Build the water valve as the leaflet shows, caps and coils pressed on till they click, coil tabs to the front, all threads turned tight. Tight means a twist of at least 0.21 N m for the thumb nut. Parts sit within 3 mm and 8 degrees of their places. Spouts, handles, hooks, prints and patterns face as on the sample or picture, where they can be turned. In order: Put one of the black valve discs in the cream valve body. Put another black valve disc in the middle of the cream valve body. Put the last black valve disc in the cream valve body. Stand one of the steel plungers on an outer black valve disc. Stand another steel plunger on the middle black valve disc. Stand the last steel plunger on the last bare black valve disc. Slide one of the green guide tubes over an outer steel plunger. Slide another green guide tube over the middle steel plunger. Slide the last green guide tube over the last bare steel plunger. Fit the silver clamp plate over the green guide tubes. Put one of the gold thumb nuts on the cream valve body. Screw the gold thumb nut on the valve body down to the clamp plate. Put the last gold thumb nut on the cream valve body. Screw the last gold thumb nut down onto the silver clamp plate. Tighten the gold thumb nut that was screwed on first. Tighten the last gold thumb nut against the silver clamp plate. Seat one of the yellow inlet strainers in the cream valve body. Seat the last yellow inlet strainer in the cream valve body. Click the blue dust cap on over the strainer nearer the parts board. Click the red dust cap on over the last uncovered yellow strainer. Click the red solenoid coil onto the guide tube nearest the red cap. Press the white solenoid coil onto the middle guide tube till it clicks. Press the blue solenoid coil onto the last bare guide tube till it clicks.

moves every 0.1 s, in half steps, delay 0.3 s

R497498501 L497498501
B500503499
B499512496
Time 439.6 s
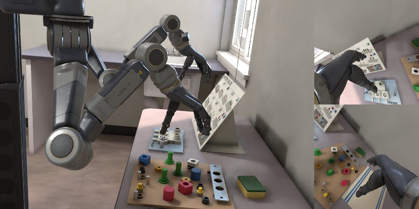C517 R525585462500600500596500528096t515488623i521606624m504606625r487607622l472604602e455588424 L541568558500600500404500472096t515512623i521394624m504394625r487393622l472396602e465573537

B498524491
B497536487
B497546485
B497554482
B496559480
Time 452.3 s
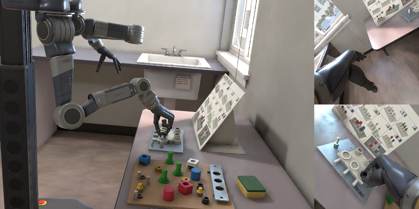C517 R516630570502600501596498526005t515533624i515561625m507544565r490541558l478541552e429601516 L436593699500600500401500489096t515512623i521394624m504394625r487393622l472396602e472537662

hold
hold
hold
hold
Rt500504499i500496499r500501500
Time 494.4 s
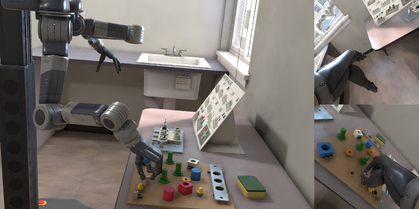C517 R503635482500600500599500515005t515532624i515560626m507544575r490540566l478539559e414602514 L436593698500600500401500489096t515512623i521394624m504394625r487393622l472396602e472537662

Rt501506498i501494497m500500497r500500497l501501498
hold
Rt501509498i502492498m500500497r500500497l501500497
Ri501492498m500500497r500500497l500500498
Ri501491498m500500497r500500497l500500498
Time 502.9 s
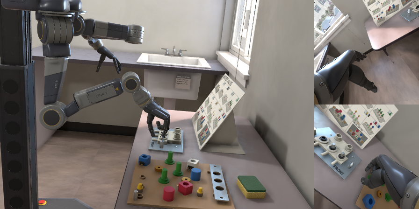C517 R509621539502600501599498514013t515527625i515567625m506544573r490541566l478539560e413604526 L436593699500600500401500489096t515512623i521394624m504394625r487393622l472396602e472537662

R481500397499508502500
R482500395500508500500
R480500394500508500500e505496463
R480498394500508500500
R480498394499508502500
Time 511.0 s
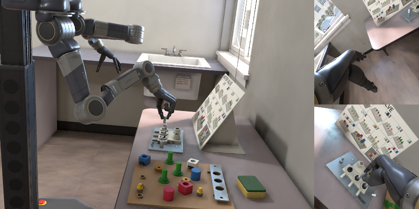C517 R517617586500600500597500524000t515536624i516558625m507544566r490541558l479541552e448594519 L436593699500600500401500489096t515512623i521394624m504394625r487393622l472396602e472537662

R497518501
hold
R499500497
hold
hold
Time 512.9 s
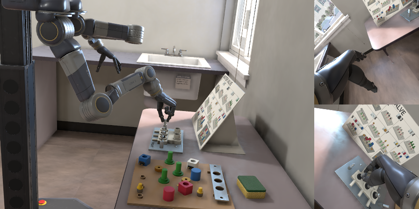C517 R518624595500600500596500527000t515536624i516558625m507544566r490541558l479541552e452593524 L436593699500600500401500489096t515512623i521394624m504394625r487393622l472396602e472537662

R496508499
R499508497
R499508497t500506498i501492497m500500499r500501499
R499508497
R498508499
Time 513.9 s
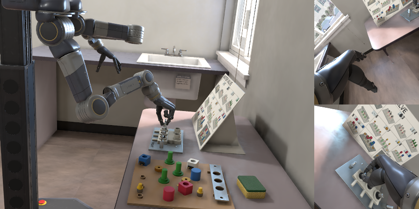C517 R518628595502600501596498527001t515535624i516557625m507544565r490542557l479541552e448595523 L436593699500600500401500489096t515512623i521394624m504394625r487393622l472396602e472537662

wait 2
Rt500504499i500497499
R498496499t500499500i500499500
Rt500498500i500501500
Rt500497500i500503500
hold
Rt500498500m500500501r500500501
R499496497m500501503r500499502l500499502
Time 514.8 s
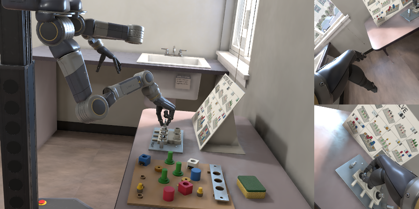C517 R518628595502600501596498527003t514534624i516559625m507544565r490542557l479541552e448595523 L436593699500600500401500489096t515512623i521394624m504394625r487393622l472396602e472537662

R498482493m500500504r500497504l500498505
R500466483t500496500i499504500m500500504r500499506l500499505
R502462456t500495500i499506500m500501503
R503468424499500502500t501496500m500500502r500501503l500500503e478504466
R504482403m500500502r500500502e463508461
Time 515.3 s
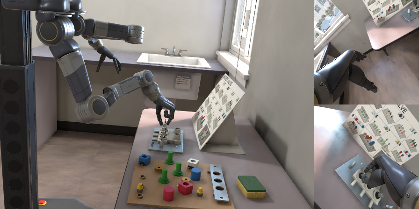C517 R518627595502600501596498527007t514531624i516562625m507545567r490541560l479540554e448595523 L436593699500600500401500489096t515512623i521394624m504394625r487393622l472396602e472537662

R506492393e451512467
R506498391m499500502r500500501e448514474
R506500391499500502500e455510479
R506500393e462506482
R506500393m500499501e468504482
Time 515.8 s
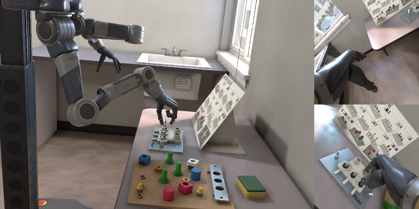C517 R519620574502600501596498527014t515527624i515567625m507545571r490540565l478539559e440597515 L436593698500600500401500489096t515512623i521394624m504394625r487393622l472396602e472537662

R506500391
R506500393499500502500m500499501
R506504400
R506510410m500500501
R504520437
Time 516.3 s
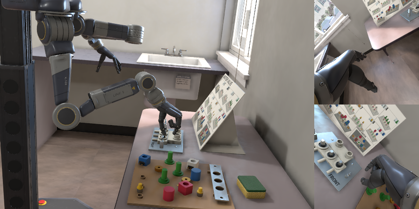C517 R521620544501600501596499527014t515527624i515568625m506544573r490541566l478539559e429599510 L436593698500600500401500489096t515512623i521394624m504394625r487393622l472396602e472537662

R501526468
R500518489
hold
hold
hold
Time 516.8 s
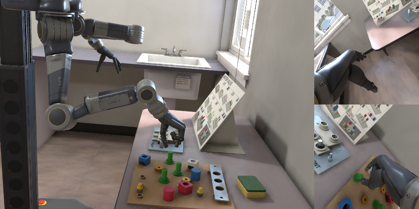C517 R522624524500600500596500527014t515527624i515568625m506544574r490541566l478539559e425599508 L436593698500600500401500489096t515512623i521394624m504394625r487393622l472396602e472537662

hold
hold
hold
hold
R497498501
hold
hold
R498500499
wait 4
R498512499
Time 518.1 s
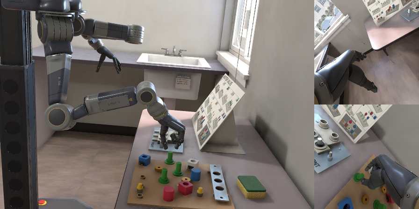C517 R522625524500600500596500527014t515527624i515568625m506544574r490541566l478539559e425599508 L436593698500600500401500489096t515512623i521394624m504394625r487393622l472396602e472537662

R498524499
R498528499
R498524499
R498516499
hold
hold
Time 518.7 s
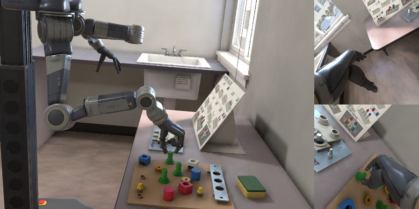C517 R522630524500600500596500527014t515527624i515568625m506544574r490541566l478539559e424600510 L436593698500600500401500489096t515512623i521394624m504394625r487393622l472396602e472537662

Rt500504500i500496500
Rt500505500i500495500
Rt500505500i500495500
Rt500504500i501495500
Rt500504500i501495500
Rt500502499i500497499
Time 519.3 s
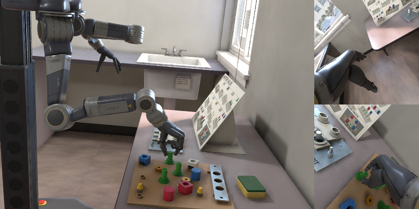C517 R522632524500600500596500527010t515530624i515565625m506544574r490541566l478539559e423600511 L436593698500600500401500489096t515512623i521394624m504394625r487393622l472396602e472537662

Rt500506498i500494498m500500498r500500499l501500499
Rt501509497i501492497m500500497r500500497l501500497
Rm500500497
Rt501509498i501492498m500500497r500500497l501500497
Rm500500497r500500497
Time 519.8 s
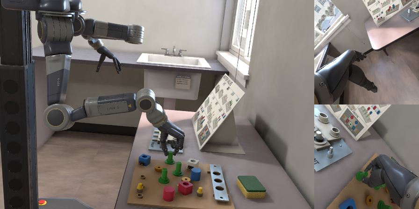C517 R522632524500600500596500527006t515532624i515562625m506544574r490541565l479539559e423600511 L436593698500600500401500489096t515512623i521394624m504394625r487393622l472396602e472537662

Rm500500497l500500498
Rm500500497r500500497l500500498
R497496501
R497480501m500500497r499501497l500501498
R497460507e513492481
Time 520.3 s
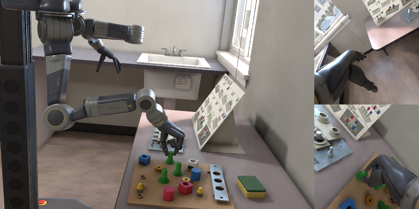C517 R522632524500600500596500527005t515533624i515561625m506544569r491540561l479539555e423600511 L436593698500600500401500489096t515512623i521394624m504394625r487393622l472396602e472537662

R494440528m500500497l500501498
R492430550
R488442577m500501498r500501499l500501499
R483464596
R482482606
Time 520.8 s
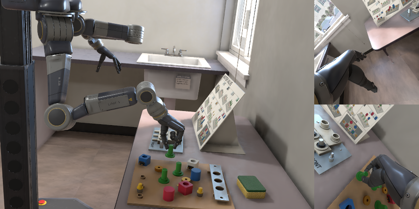C517 R522624527500600500596500527005t515533624i515561626m506544565r490541557l479540552e425599508 L436593698500600500401500489096t515512623i521394624m504394625r487393622l472396602e472537662

R483494607e532494512
R485500603
R484502594
R486506572
R492506544
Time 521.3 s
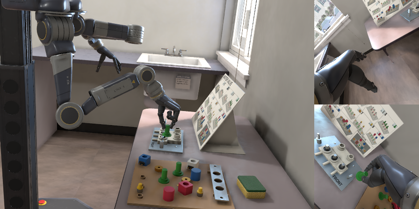C517 R518615553500600500596500527005t515533624i515561626m506545563r490542556l478541551e433598510 L436593699500600500401500489096t515512623i521394624m504394625r487393622l472396602e472537662

R497504520
hold
hold
hold
hold
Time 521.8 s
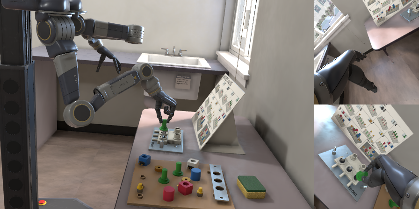C517 R516616570500600500596500527005t515533624i515561626m506545563r490542556l478541551e439597514 L436593699500600500401500489096t515512623i521394624m504394625r487393622l472396602e472537662

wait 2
R496500499
R496502499501500498500
R496506499501500496500
R497508497
R498510499
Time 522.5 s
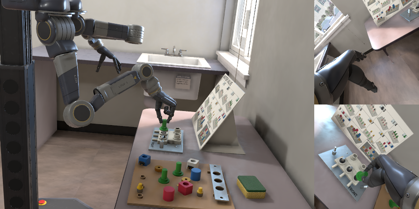C517 R516616570500600500596500527005t515533624i515561626m506545563r490542556l478541551e438597514 L436593699500600500401500489096t515512623i521394624m504394625r487393622l472396602e472537662

R498510499
R498510499
R498510499
R498508499
R499508497
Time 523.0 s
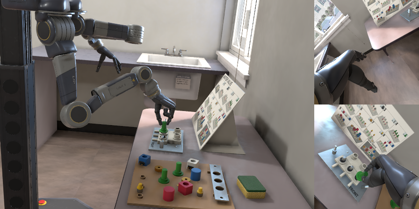C517 R516619570502600501596498527005t515533624i515561626m506545563r490542556l478541551e435599515 L436593698500600500401500489096t515512623i521394624m504394625r487393622l472396602e472537662

R499510497
R499510497
R498508499
R498508499
R498508499t502508498m500500499r500501499
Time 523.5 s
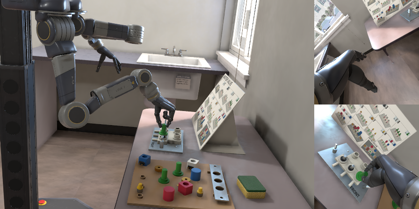C517 R516622570502600501596498527005t515533624i515561626m506545563r490542556l478541551e434599516 L436593699500600500401500489096t515512623i521394624m504394625r487393622l472396602e472537662

R498510499
R498508499
hold
hold
hold
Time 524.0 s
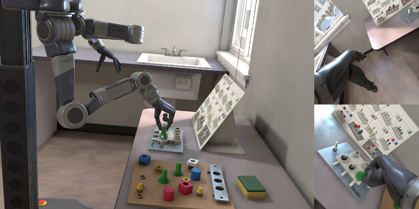C517 R516624570502600501596498527006t516533624i515561626m506545563r490543556l478541551e432600516 L436593699500600500401500489096t515512623i521394624m504394625r487393622l472396602e472537662

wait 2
Rt501504499i501496499
R498496499t499500500i500499500
Rt500498500i500502500
Rt500497500i499503500
Ri500503500
Rt500498500m500500501r500500501
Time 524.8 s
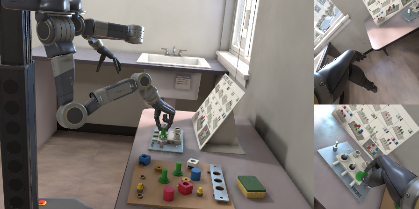C517 R516625570502600501596498527007t516532625i516562626m506545562r490543556l478541551e432600516 L436593699500600500401500489096t515512623i521394624m504394625r487393622l472396602e472537662

R499496497m500500502r500497503l501498503
R498482493m500499507r500498506l501498505
R500470483t500497500i500502500m500499504r500499504e516492487
R509476454500502500500m500499507r500500503
R514488422m500500505r500500502l500500502
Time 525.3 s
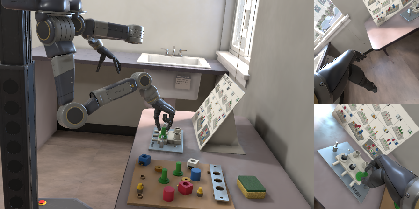C517 R516624570502600501596498527012t516529625i515565626m506545563r490542557l478541552e432600516 L436593699500600500401500489096t515512623i521394624m504394625r487393622l472396602e472537662

R517494404500504500500m500500505r500500502
R517498397r500500502l500500502
R518500396499502502500m500500502r500500502l500500502e490494475
R520500396499502502500r500500502e499490468
R520498394499504502500r500500502e501488468
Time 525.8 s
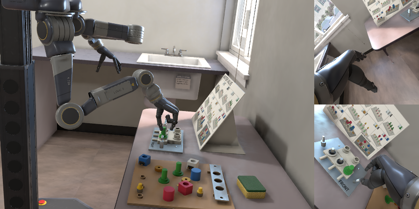C517 R519619555502600501597498525015t515526625i515568626m507544572r490541563l479539557e430599513 L436593698500600500401500489096t515512623i521394624m504394625r487393622l472396602e472537662

R520498396l501500501e503488469
R520498396500504500500e506486468
R519500398e508484467
R519506404500502500500e510482467
R514514418500504500500e508484473
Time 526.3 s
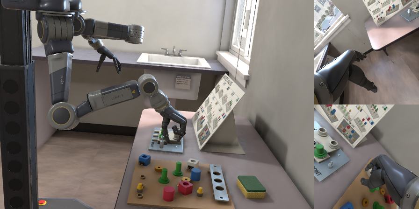C517 R524620526500600500597500523015t515526625i515568626m507544574r490540566l479539559e429597505 L436593698500600500401500489096t515512623i521394624m504394625r487393622l472396602e472537662

R507522452e502494490
R503528482498500499500
R498520499
hold
hold
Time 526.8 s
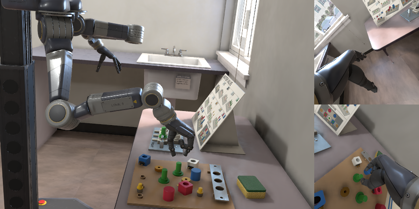C517 R529623503500600501598500520015t515526625i515568626m507544574r490541566l479539560e430594498 L436593698500600500401500489096t515512623i521394624m504394625r487393622l472396602e472537662

hold
hold
R497512501
R499524502
R499528502
R497524501
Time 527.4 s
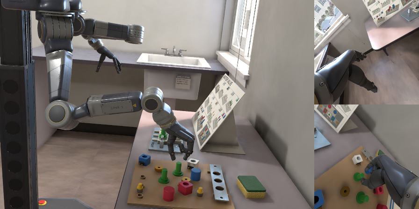C517 R529625503500600500598500520015t515526625i515568626m507544574r490541566l479539560e429594499 L436593698500600500401500489096t515512623i521394624m504394625r487393622l472396602e472537662

R498514499
R498504499
hold
Rt500505500i500494500
Ri500493500
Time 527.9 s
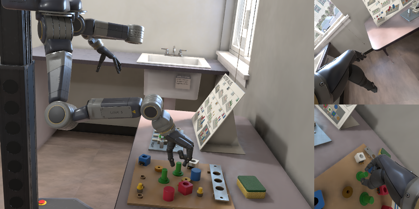C517 R529632503500600500598500520015t515526625i515568626m507544574r490541566l479539560e428595501 L436593698500600500401500489096t515512623i521394624m504394625r487393622l472396602e472537662

Rt499505500i500493500
Rt500505500i501493500
Rt500501499i500497499
Rt501505498i501493497m500500499r500500499l500500499
Rt501509497i501490496m500500497r500500497l500500497
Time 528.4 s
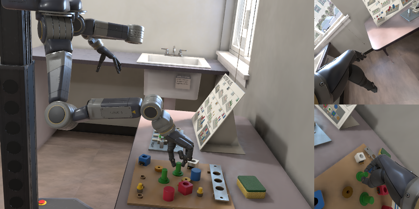C517 R529632503500600500598500520007t515530625i515561626m507544574r490541566l479539560e428595501 L436593698500600500401500489096t515512623i521394624m504394625r487393622l472396602e472537662

Ri501492497
Rt501510498m500500497r500500497l501500497
Rm500500497r500500497l501501498
Rt501508498i501494498m500500497r500500497l501501498
Rt501504499i501496499m500500497r500500497l500500498
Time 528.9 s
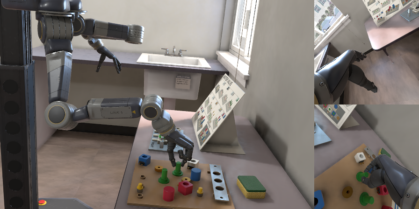C517 R529632503500600500598500520006t515531624i516559625m507544572r490540563l479539557e428595501 L436593698500600500401500489096t515512623i521394624m504394625r487393622l472396602e472537662

Rt500504499m500500497r500501498l500501498
R498496499l500501499
R497482501m499500500r499501500l500500501
R499462504
R496438516
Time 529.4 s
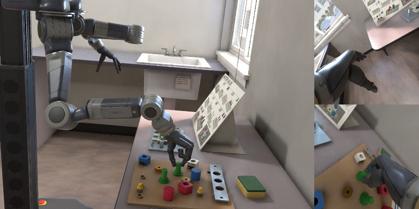C517 R529632503500600500598500520006t515531624i516560625m507544567r491541559l479540553e428595501 L436593698500600500401500489096t515512623i521394624m504394625r487393622l472396602e472537662

R493422531
R489422553e520488486
R488432572500498500500
R484450588500496500500
R484464594500496500500t501505499i500495499
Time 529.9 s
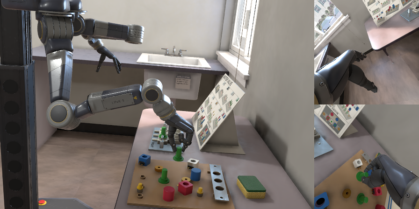C517 R528617508500600500598500520006t515531624i516560625m506544567r490541560l479540555e430594500 L436593698500600500401500489096t515512623i521394624m504394625r487393622l472396602e472537662

R484476601t501504499
R483486603502498501500t501505499
R481494602t501504499e525498518
R481498602500498500500t501505499
R484500601500496500500
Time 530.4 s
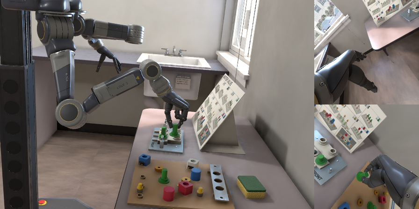C517 R525606534500600500597500523006t515531624i516560626m506544567r490541560l479540555e436594502 L436593698500600500401500489096t515512623i521394624m504394625r487393622l472396602e472537662

R483504603i501494498
R484510601m501500499l500500499
R483516598500498500500
R483524590t501506498e528494528
R486532578502496501500
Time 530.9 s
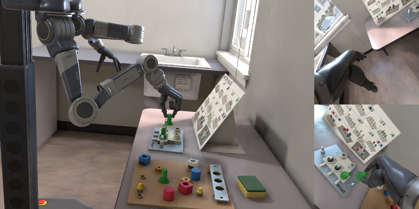C517 R520607562500600500597500525006t516531624i516560626m506544567r490541560l479540554e444593508 L436593698500600500401500489096t515512623i521394624m504394625r487393622l472396602e472537662

R490534550
R493532523
R498518506501500498500
R498504499
hold
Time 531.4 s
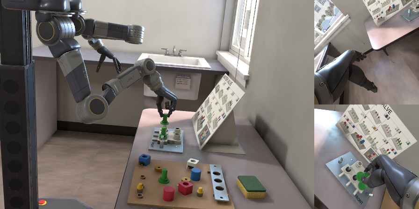C517 R517615582499600500596501527006t516531624i516560625m507544567r490541560l478540554e449593516 L436593699500600500401500489096t515512623i521394624m504394625r487393622l472396602e472537662

hold
R499500497
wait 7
R498500499
R496502499501500496500
R496506499
R498508499
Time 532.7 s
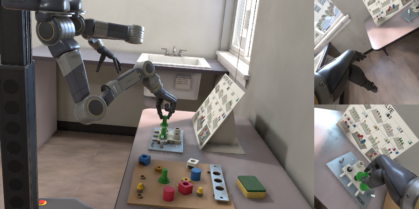C517 R517616583500600500596500527006t516531624i516560625m507544567r490541560l478540554e448594517 L436593699500600500401500489096t515512623i521394624m504394625r487393622l472396602e472537662

R499508497
R499510497
R499510497
R498508499
R498508499
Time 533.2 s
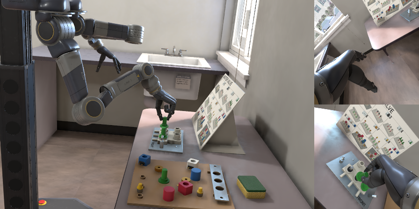C517 R517618583501600501596499527006t516531624i516560625m507544567r490541560l478540554e446595517 L436593699500600500401500489096t515512623i521394624m504394625r487393622l472396602e472537662

R498508499
R499508497
R499510497
R498510499
R498508499
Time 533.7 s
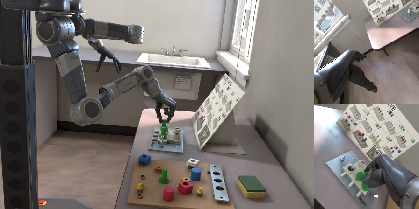C517 R517621583501600501596499527006t516531624i516560625m507544567r490541560l478540554e445595517 L436593699500600500401500489096t515512623i521394624m504394625r487393622l472396602e472537662

R498508499
R498508499
R498506499
hold
hold
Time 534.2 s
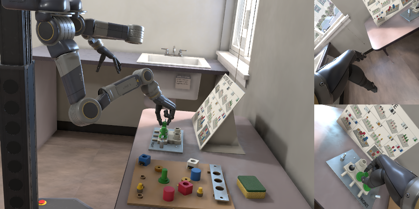C517 R517624583501600501596499527006t516531624i516560625m507544567r490541560l478540554e443596517 L436593699500600500401500489096t515512623i521394624m504394625r487393622l472396602e472537662

hold
hold
Rt500506499r500501499l501501499
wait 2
Rt500505499i501496499
Rr500499501l500499501
